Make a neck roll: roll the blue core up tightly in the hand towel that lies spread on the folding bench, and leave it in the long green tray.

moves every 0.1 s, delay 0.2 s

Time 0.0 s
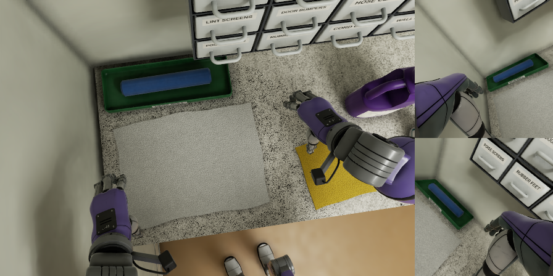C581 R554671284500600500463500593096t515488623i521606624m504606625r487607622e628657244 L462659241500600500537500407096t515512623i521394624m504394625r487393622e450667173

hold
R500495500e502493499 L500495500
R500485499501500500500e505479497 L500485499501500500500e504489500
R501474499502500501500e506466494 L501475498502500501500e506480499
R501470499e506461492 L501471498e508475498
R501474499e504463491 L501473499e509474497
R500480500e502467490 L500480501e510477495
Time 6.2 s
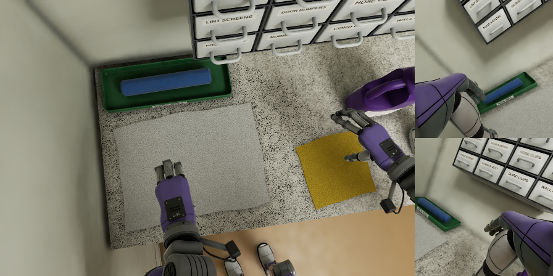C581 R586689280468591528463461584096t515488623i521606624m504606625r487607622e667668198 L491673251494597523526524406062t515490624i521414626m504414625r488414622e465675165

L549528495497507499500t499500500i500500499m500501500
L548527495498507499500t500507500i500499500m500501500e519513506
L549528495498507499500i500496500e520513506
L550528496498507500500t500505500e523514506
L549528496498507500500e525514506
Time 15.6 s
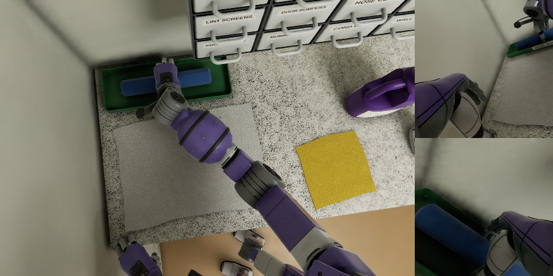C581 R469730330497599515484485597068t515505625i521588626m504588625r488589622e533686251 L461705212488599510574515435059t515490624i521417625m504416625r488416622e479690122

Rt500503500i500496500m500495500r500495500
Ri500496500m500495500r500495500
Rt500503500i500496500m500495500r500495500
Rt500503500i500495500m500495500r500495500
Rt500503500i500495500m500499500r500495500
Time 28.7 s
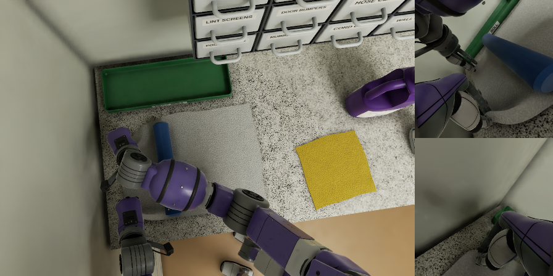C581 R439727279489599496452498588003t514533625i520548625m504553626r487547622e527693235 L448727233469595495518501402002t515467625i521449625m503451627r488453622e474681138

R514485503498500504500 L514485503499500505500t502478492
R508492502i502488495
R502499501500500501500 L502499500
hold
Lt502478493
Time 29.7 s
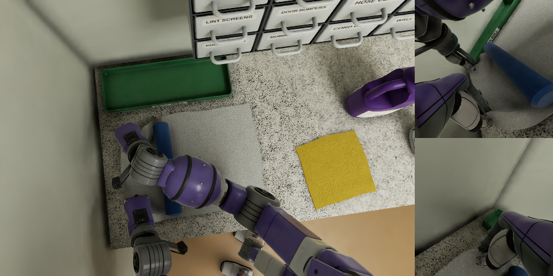C581 R445719280482598494452496588003t514534625i519550625m504553625r487547622e534696237 L454719234462592493518500402002t515467625i522449625m504451627r488453622e475680139

R534480510498500508500 L534479508498500509500e498488516
R536482510498500509500 L534481509498500509500e495481520
R536483510498500509500 L535483509498500509500e496477523
R537488509498500508500 L536488508498500509500e504484525
R537490509498500509500 L537490508498500509500e512493525
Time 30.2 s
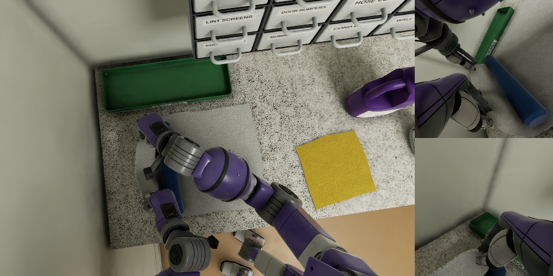C581 R462709285466594491453491588003t514534625i519550625m504553626r487547622e551701238 L470710238448585491518500402002t515467625i522449625m504451627r488453622e474674148

R537496508498500508500 L537496508498500508500e518500524
R536501508498500507500 L536501508498500507500
R533505507499500506500 L533505507499500505500e525510517
R530509506499500504500 L530509506499500504500e529519511
R527512505499500502500 L527511505499500503500e527517509
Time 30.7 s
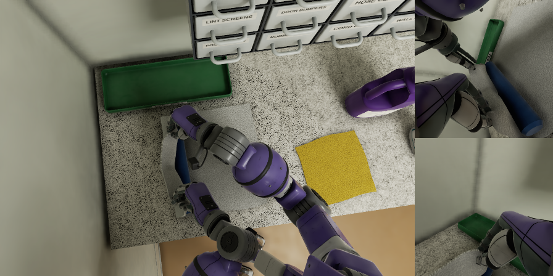C581 R481707289454588489455487588003t514534625i519550625m504554626r487547622e569703235 L489708242437577489518500402002t515467625i522449625m504450627r488453622e483674160

R524514505500500501500 L524514504
R520515504500500501500 L520514504500500501500
R517516503 L517516503
R515516503 L515516503
R513515503 L510511502
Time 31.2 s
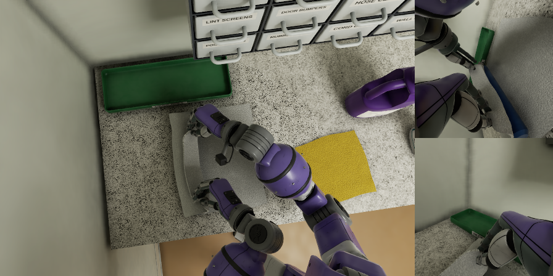C581 R492714291451586488455486588003t513534625i519550625m504554626r487547622e580703229 L500714244434574488518500402002t515467625i522449625m504450627r488453622e494680163

R508511502 L505505501
hold
hold
R500500499
hold
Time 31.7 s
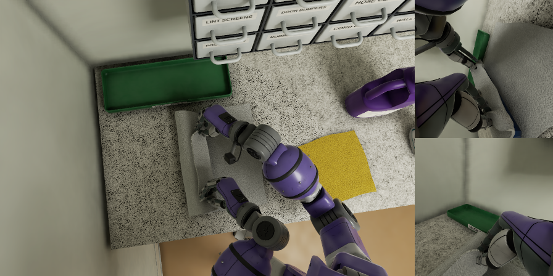C581 R496718292451587489455486588003t514534625i519550625m504554626r487547622e584703228 L503717244434575488518500402002t515467625i522449625m504450627r488453622e497681164

hold
R499499506 L501500496
R499498512t503517494i501492497m501498498r500504501 L502499492t502483494i498506498m500503497r499496500e500507493
R499498514t502502498i502509502m500509500r499515501 L502498490t501498498i499492501m500489500r499489501e501510491
R498497514t501488499i501522501m500516500r498527502 L502498489t500511499i499480501m500479499r498475500e502510491
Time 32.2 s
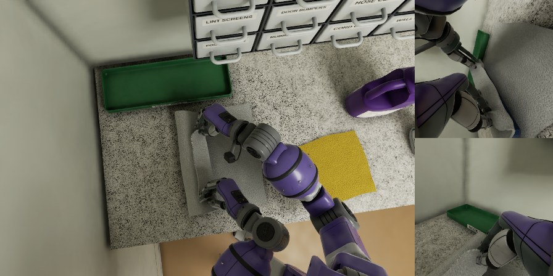C581 R496718294451587488455487588003t514534625i520550625m504554626r487548622e583703229 L504717243435575488518500402003t515467625i522448625m504450627r487453622e497682163

R498494515t501484499i500524499m500514499r500519500 L503499489t500516500i500479499r500479501e502509492
R499490513t500484500i500518498m500514499r502509498 L504498489t500516500i500484498m500485498r501488499e503509492
R501482505501498500500t500493500i500508499m500508500r502506498 L505494490t500507500i500493499m500492499r502492499e506509493
R502474497504495499500i500502500 L505488492r501495499e508509494
R500481487506491497500 L502482492501499498500e503505495
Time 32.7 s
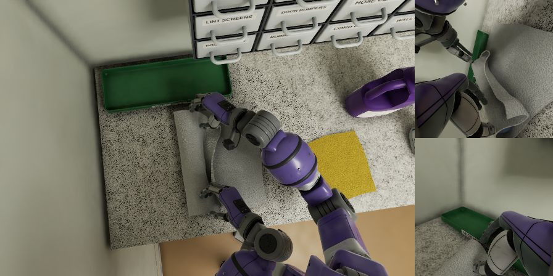C581 R496713300451587488454486588042t515518624i521575625m504574625r488572621e582700236 L505715237435575488518500402041t515482624i521425625m504426625r487428622e498687158

R496493481509488496500 L497479490502499495500
R494500478510486497500 L488484486504498491500
R493502477510485497500 L481493480505497488500
R494502477510485498500 L477498476506497487500e475504470
R494502477510486499500 L477498476506497487500e466496469
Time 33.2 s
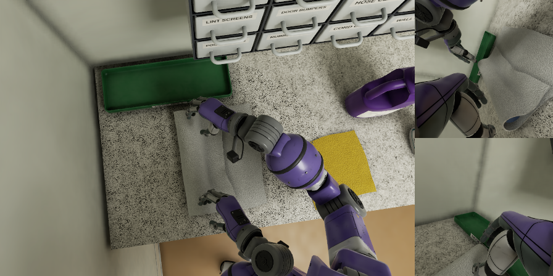C581 R494709291459591492436477573042t515518624i521575625m504575625r488576621e587698237 L502708231444582491520503402042t515482624i521425625m504424625r488424622e495690151

R495503478510487499500 L477498476506497487500e467493467
R494502477510486500500 L477499476507497486500e476498462
R495502478510486501500 L477499476507497486500
R495503478510487501500 L478500476506498487500
R495503478510487502500 L477499476507498487500
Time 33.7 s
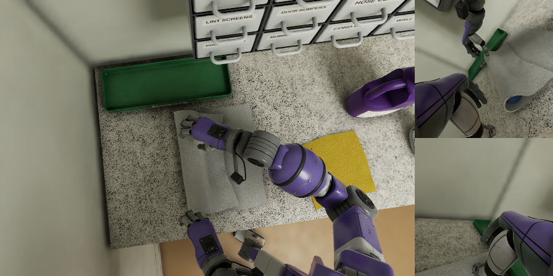C581 R491710280461592500420466550042t515518624i521575625m504575625r488576621e593696236 L491708219467594499527508404042t515482624i521425625m504424625r488424622e481689133

R495502477510487502500 L477500476507498487500e498506457
R496502478510487503500 L477500476507498488500e500505458
R496502479509488503500 L479500478507498489500
R497503482507490503500 L483500482506499491500
R497502486505493503500 L487500486504499493500
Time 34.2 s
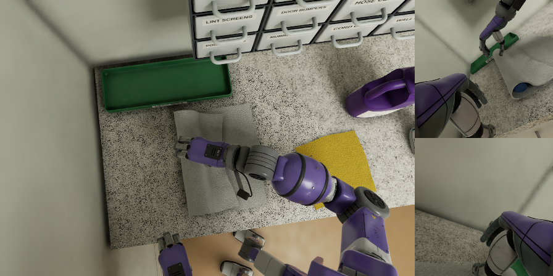C581 R488711268457590507413456523042t515518624i521575625m504575625r488576621e599694235 L480708207488599510532514406042t515482624i521425625m504424625r488424622e479692111

R498501493502496502500 L493500493502499496500
R499500498
hold
hold
hold
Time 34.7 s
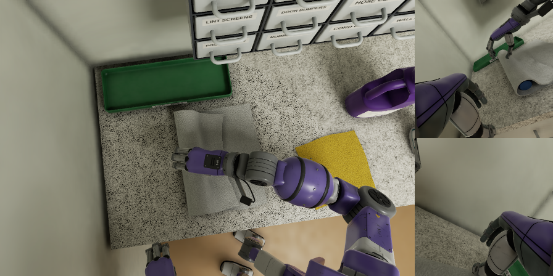C581 R487712265454588508413453515042t515518624i521575625m504575625r488576621e600692236 L477707204495599514534515407042t515482624i521425625m504424625r488424622e479691105

Re495508490
Re488517479
Re483521473
Re481520472
Re481517475
hold
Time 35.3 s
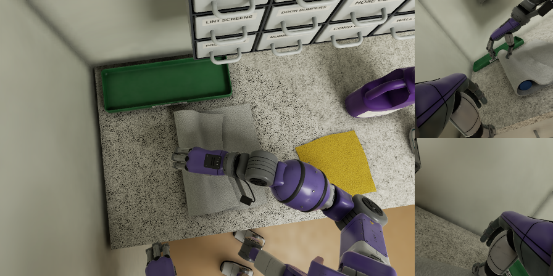C581 R487712265453588508413453515042t515518624i521575625m504575625r488576621e594700226 L477708204495599514534515407042t515482624i521425625m504424625r488424622e479691105

hold
hold
Ri500501500
Rt518504501i500511500m500506501r500501500
Rt542528492i502536495m500527503r499512501
Rt551550476i504556480m500548497r498531499
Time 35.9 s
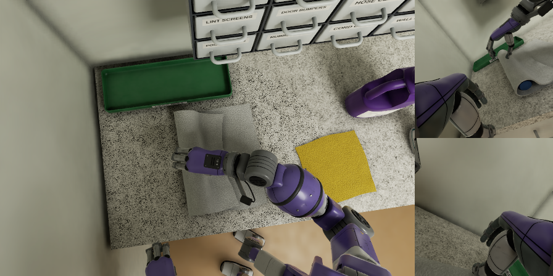C581 R487712265454588508413453515043t516518624i521576625m504576625r488576621e591702223 L477707204495599514534515407042t515482624i521425625m504424625r488424622e479691105

Rt533565460i505551474m501562481r496552488
Rt501561457m501548476r496550480
Rt485539471i502512490r497534479
Rt485517489i501505495m500510490
Rt492504499r499507493
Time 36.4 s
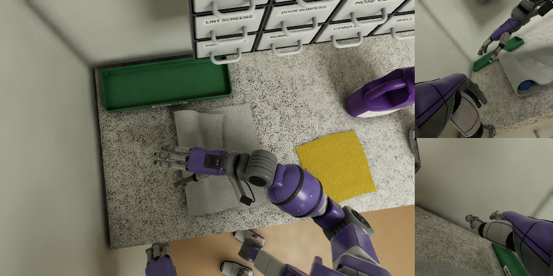C581 R487712265454588508413453515035t568594580i526640601m504647609r484634608e591702223 L477707204495599514534515407042t515482624i521425625m504424625r488424622e479691105

R500503500t497502500
R501513500t498501500m500501499
R502525500t499501499
R503535500
R503540500
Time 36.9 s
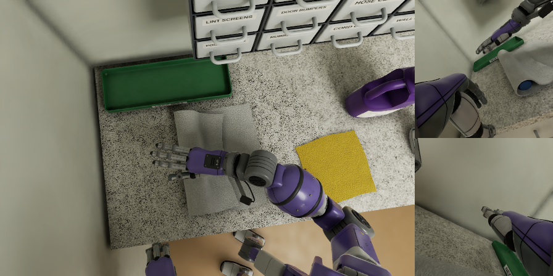C581 R488715265454588508413453515030t556604575i527643597m504653602r482645598e592702221 L477707204495599514534515407042t515482624i521425625m504424625r488424622e479691105

R503541501
R503538501
R502530500
R501523500
R500514500
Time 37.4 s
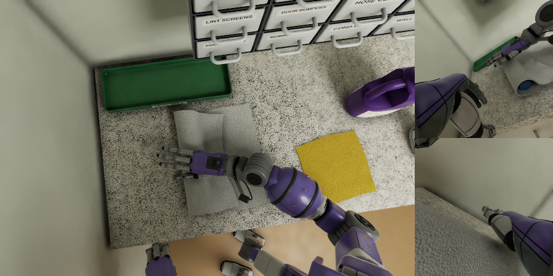C581 R489735265454588508413453515029t555604574i527643597m504653602r482645598e595701220 L477707204495599514534515407042t515482624i521425625m504424625r488424622e479691105

R498507500
R489506498
R478505496t500500501
R469505494
R465504493
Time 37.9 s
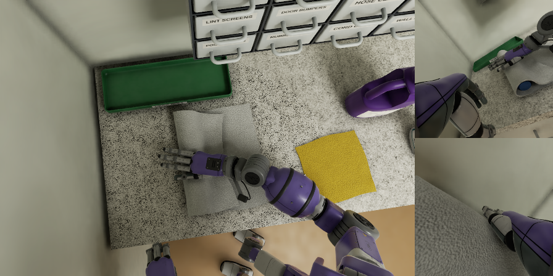C581 R486738265453588507413453516029t556604574i527643597m504653602r482645598e591703220 L477707204495599514534515407042t515482624i521425625m504424625r488424622e479691105

R463503494t500500501
R464503494t500500501
R464504494t500499501
R466504494
R472504495t499500500
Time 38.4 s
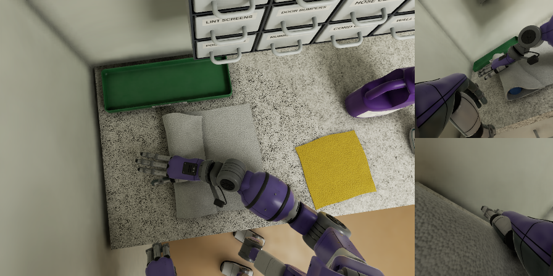C581 R469738261454589508413454516030t557603575i527643597m504653602r482645598e574708219 L477707204495599514534515407042t515482624i521425625m504424625r488424622e479691105

R479503496t499501500 L500500500
R488501498
Rt499501499
hold
hold
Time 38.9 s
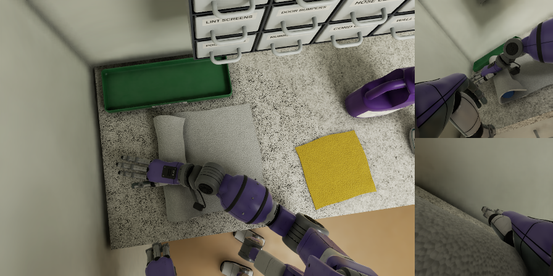C581 R458739259454589508413454516030t556604575i527643597m504653602r482645598e566708218 L477707204495599514534515407042t515482624i521425625m504424625r488424622e479691105

hold
R501500500
R510500502
R522501505
R534501507
R541502508
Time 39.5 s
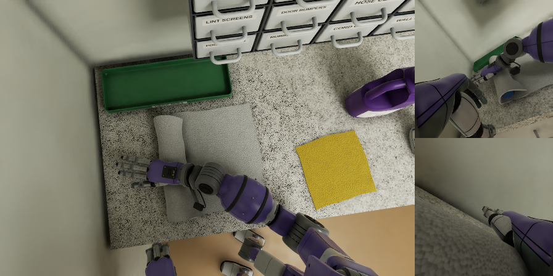C581 R460739260454588508413453515029t555604574i527643597m504653602r482645598e570708219 L477707204495599514534515407042t515482624i521425625m504424625r488424622e479691105

R543503508t501500500
R543504509
R544504509t500500501
R544503509t500499501
R544506510t500499501
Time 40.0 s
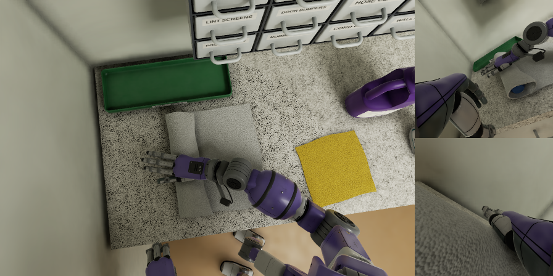C581 R481738263454588508413453516029t557604574i527643597m504653602r482645598e590703222 L477708203495599514534515407042t515482624i521425625m504424625r488424622e479691105

R544506510t499500501
R543504510t497501501
R542504510t497500502
R543504509t497500503
R544504509t497499503
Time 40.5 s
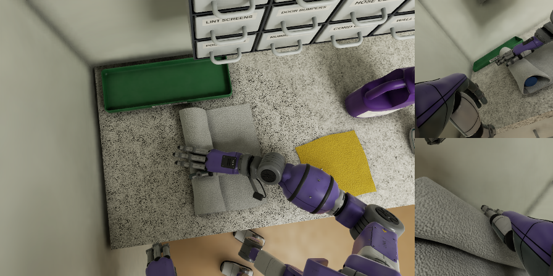C581 R503738267453588508413453516029t558604572i527643597m504653602r482645598e610690225 L477708204495599514534515407042t515482624i521425625m504424625r488424622e479691105

R543504509t496499504
R541504509t497499504
R536504508t496500503
R530504506r500498502
R516494504i499498503r500497503
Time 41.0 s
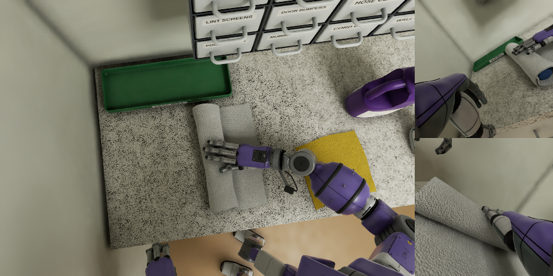C581 R525738271453588508414452515031t555604576i527645595m505654601r483647595e618686216 L477707204495599514534515407042t515482624i521425625m504424625r488424622e479691105

R501484501500500498500t501500499i499496504m499497504
R480485497t502500498i499496504
R464494492t503500498i499499501m500499501
R454498490t502500499i500501499r500501499
R452498490m500501499
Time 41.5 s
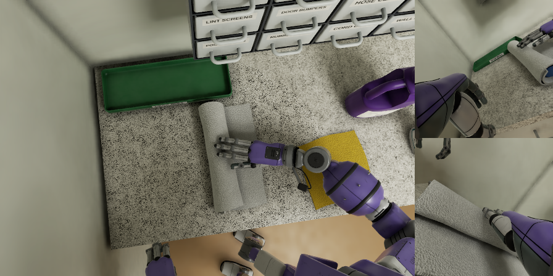C581 R525734272454588508413453515029t554604575i527642598m504653603r483644598e619683219 L477707204495599514534515407042t515482624i521425625m504424625r488424622e479691105

R453498491
R454498491
R461499492
R470499494
R482500496
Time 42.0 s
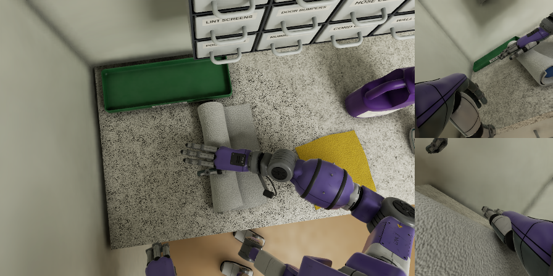C581 R501733267454588508413453515030t556604574i527643597m504654602r483645597e608690229 L477707204495599514534515407042t515482624i521425625m504424625r488424622e479691105

hold
hold
hold
hold
R499506500
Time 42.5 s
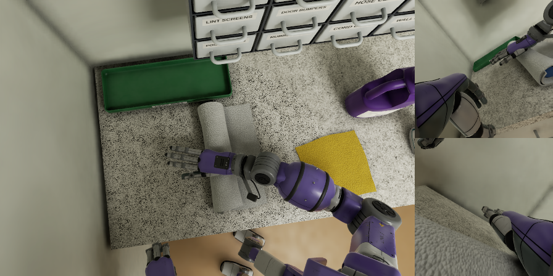C581 R494733266454588508413453515030t556604574i527643597m504654602r483645597e604693228 L477707204495599514534515407042t515482624i521425625m504424625r488424622e479691105

R499512500
R499515500
R499514500
R500511500
R501507500
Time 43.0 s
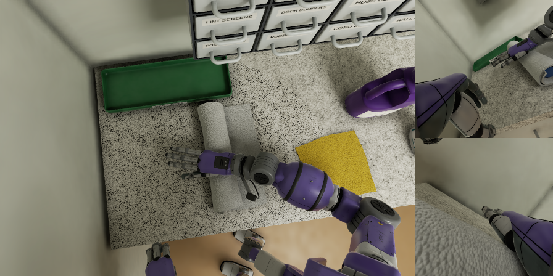C581 R494737266454588508413453515030t556604574i527643597m504654602r483645597e603694229 L477707204495599514534515407042t515482624i521425625m504424625r488424622e479691105

R511504502
R523502505
R534502506
R540503507
R541503508
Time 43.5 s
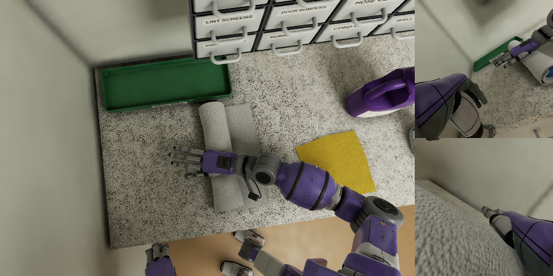C581 R500738267455589509412455516030t556604574i527643597m504654602r483645597e610688231 L477707203495599514534515407042t515482624i521425625m504424625r488424622e479691105

R540502508
R540503508
R541502508
R542503509
R543504509
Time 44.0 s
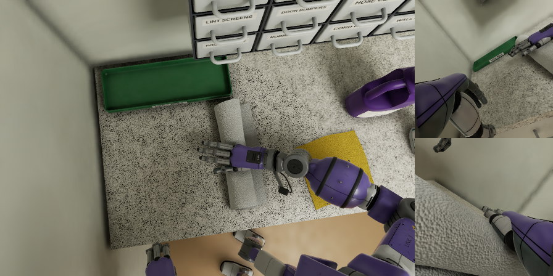C581 R521737271455589508412454515030t556604574i527643597m504654602r483645597e621680223 L477708204495599514534515407042t515482624i521425625m504424625r488424622e479691105

R543503509
R543503509
R544504510t498499502
R543504509
R542504509
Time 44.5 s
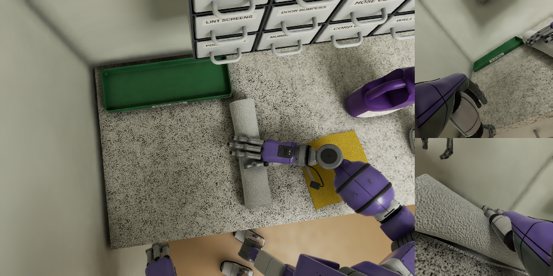C581 R543737275454588508413453515029t557604573i527643597m504654602r483645597e624680212 L477707204495599514534515407042t515482624i521425625m504424625r488424622e479691105

R541505509t497499503
R537504508t497499504
R529503506m500499501r499497503
R519493504m500498503r498496504
R507481502499500498500t501500500i499497504m500497503r498497504
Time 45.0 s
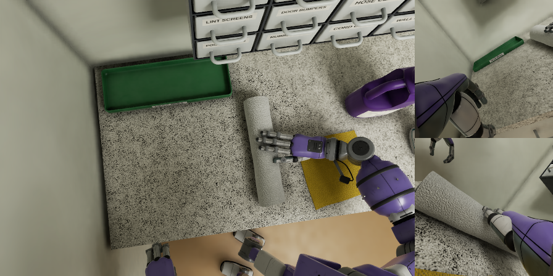C581 R563737278452588509414452514032t554603575i527645594m505655600r483647594e625679209 L477707204495599514534515407042t515482624i521425625m504424625r488424622e479691105

R496473500499498495500t502501499m500497503
R488471498499494491500i500500501m500499500r500501500
R483473497499492489500i500501499m500501499r501501499
R480477497498490487500t495502499
R479480496499490487500t493503500i500501498
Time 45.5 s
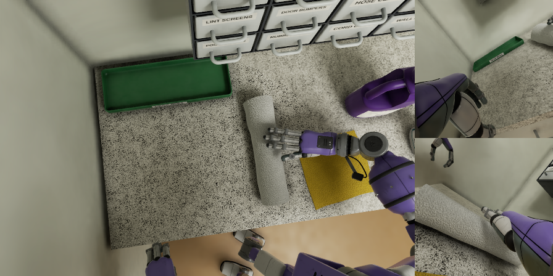C581 R563726278460592505409460510030t557603575i526643597m505652603r482645598e631668214 L477707204495599514534515407042t515482624i521425625m504424625r488424622e479691105

R478480496500490487500t499501500i500501498r500499500
R479480496501490486500t498501500i501502497r500499500
R480481496501490487500t505498500r500499500
R483484496501491489500t501500500r499505494
R488488498501494492500
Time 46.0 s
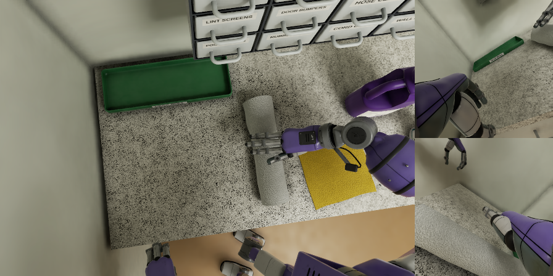C581 R553716276484599499402484493028t554605575i526641600m505653602r483640604e633652232 L477707204495599514534515407042t515482624i521425625m504424625r488424622e479691105

R493492499500496495500t501500500
Rt499500500r500503496
R500500500500500500500r500499500
hold
R500500500t501500500i499500500r500505494
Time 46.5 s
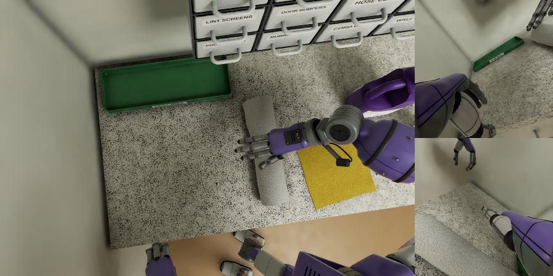C581 R549711275494600499401494485028t555604574i527641600m505653602r482642601e631647239 L477707204495599514534515407042t515482624i521425625m504424625r488424622e479691105

Rt508495502i499496503m500499501r500505495
Rt522473516i497487511m500490509
Rt517444535i496480516m499476517r502489510
Rt488419545i496475516m499464519r504472519
Rt442410533i498480510m500466513r504474517
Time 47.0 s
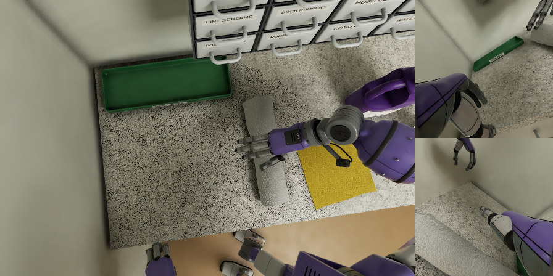C581 R549711275494600499401494485034t571589584i524630611m505647608r483644599e631647239 L477707204495599514534515407042t515482624i521425625m504424625r488424622e479691105

Rt447438516m500478506r502482510
Rt463467500m500490502r501487505
Rt487488497
R500501500t493495498i500504499
R497509499e498508500
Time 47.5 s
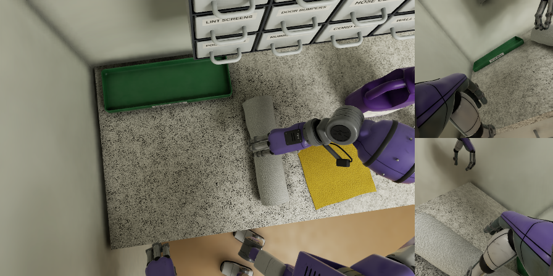C581 R549711276494600499401494485096t520491624i521602625m504607625r487610621e631647239 L477707204495599514534515407042t515482624i521425625m504424625r488424622e479691105

R495519499e495518500
R495525499e494526497
R497525499e494528494
R499525499e494526493
R500525500e493525493
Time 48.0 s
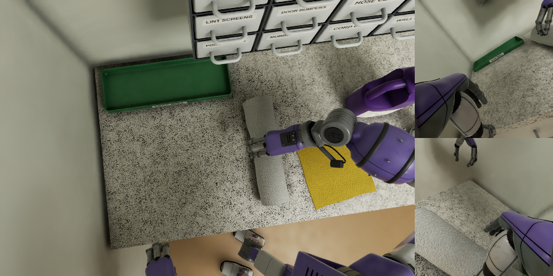C581 R547719275494600499401494485096t515488623i521605625m504607625r487607622e629656238 L477707204495599514534515407042t515482624i521425625m504424625r488424622e479691105

R500524500e494519495
R500523500e495514496
R500514500
R500505500
hold
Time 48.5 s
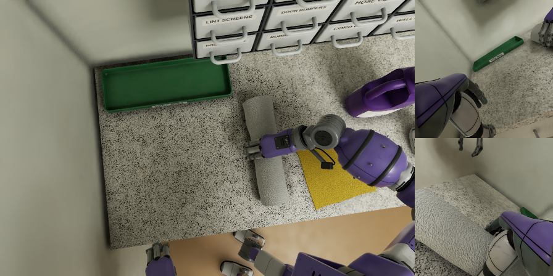C581 R547731275494600499401494485096t515488623i521605625m504607625r487607622e626665235 L477708204495599514534515407042t515482624i521425625m504424625r488424622e479691105

hold
hold
Rt500510502i500495501m500495500r500495500
Rt500516502i500490501m500489500r500490500
Rt500516501i500489500m500488500r500488500
Rt500511500i500493499m500488500r500488500
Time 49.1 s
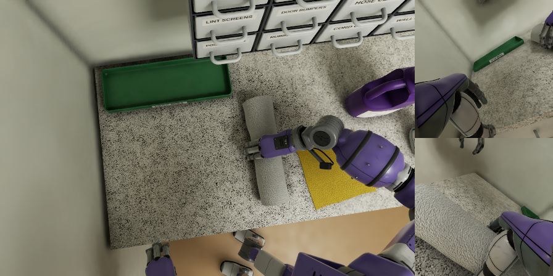C581 R547732275494600499401494485089t515496624i521599626m504601625r487602622e626665235 L477707204495599514534515407042t515482624i521425625m504424625r488424622e479691105

Rt500510500i500492499m500488500r500488500
Rt500507500i500489500m500488500r500488500
Rt500506500i500488500m500488500r500488500
Ri500495500m500495500r500495500
Rt500499500i500495500m500495500r500495500
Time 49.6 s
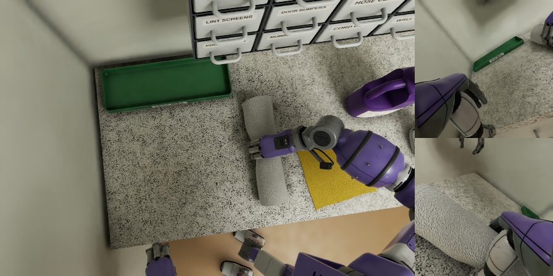C581 R547732275494600499401494485060t515508624i521583626m504583625r487583622e626665235 L477707204495599514534515407042t515482624i521425625m504424625r488424622e479691105

Rt500505500i500498500m500499500r500494500
Rt500512499i500494499m500497499
Rt501520499i500491499m500495499
R500495500t501520498i500490499m500494499r501497499
R500481500t501520498i500490499m500494499
R498469501500502500500m500494499
R491461503500505500500m500493499
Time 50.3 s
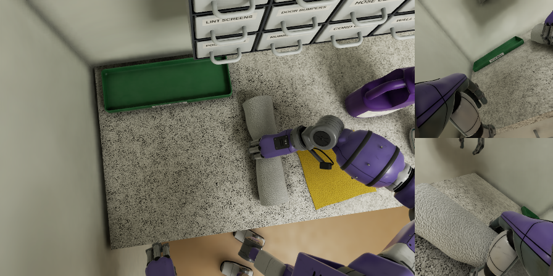C581 R547730275494600499401494485055t516510624i521580625m504580625r487581622e626664235 L477708204495599514534515407042t515482624i521425625m504424625r488424622e479691105

R483466505500509500500r500498500e498501503
R474480509500514500500t500519498i499490499e491511506
R468491512500519500500
R466497513500520500500
R467500512500520500500
